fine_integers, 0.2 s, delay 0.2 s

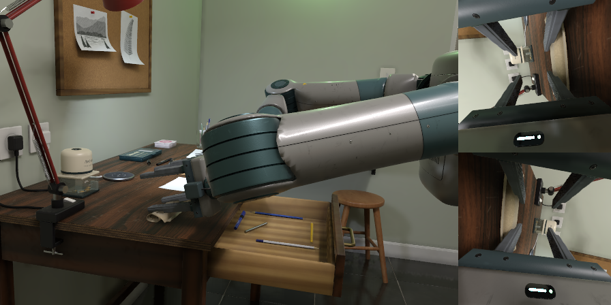R 738 -13 806, 95 20 -25, 26 0 97, 69. L 737 65 806, 95 -20 -25, -25 0 -97, 69. Base. Camera 363 920 1072, 21 -96 -18, -97 -22 5
73783,-1256,80596,13232,15379,12429,6900,73726,6512,80632,-13127,15422,-12409,6874,0,0,0

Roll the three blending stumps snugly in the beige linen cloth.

74461,-1272,82050,13231,15403,12429,6967,74350,6584,81971,-13151,15454,-12395,7010,-4,2,1
